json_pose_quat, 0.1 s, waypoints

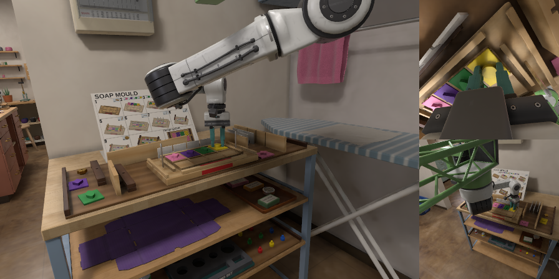R 789 22 898, -1 2 -100, -41 -91 -2, 27. Base. Camera -27 426 1162, 88 -40 -26, -43 -90 -5
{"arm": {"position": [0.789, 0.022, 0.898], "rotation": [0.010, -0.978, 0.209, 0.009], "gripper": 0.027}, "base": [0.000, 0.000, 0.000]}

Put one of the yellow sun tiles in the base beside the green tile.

{"arm": {"position": [0.788, 0.022, 0.897], "rotation": [0.002, -0.978, 0.209, 0.002], "gripper": 0.013}}
